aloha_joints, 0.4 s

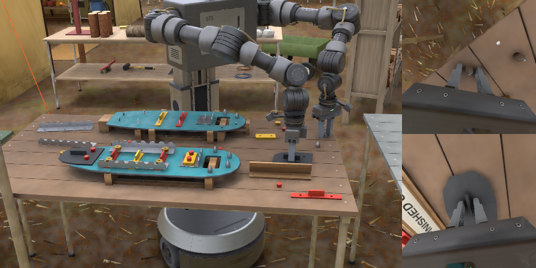R joints 91 -9 -128 53 -58 22 -65, 612 -35 21, 0 0 -100, -69 73 0, 22. L joints 92 23 -121 93 -60 1 -21, 532 206 13, 0 0 -100, 0 -100 0, 32. Torso joints 730. Base. Camera 1645 -1008 734, -79 46 -41, 52 85 -3
[1.613, 0.400, -2.107, 1.615, -1.049, 0.020, -0.358, 0.29, 1.586, -0.153, -2.235, 0.927, -1.021, 0.391, -1.143, 0.20, 0.730, 0.000, 0.000, 0.000]

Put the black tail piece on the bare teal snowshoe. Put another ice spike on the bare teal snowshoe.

[1.612, 0.402, -2.107, 1.617, -1.049, 0.019, -0.358, 0.00, 1.585, -0.154, -2.236, 0.925, -1.021, 0.392, -1.144, 0.00, 0.730, 0.000, 0.000, 0.001]
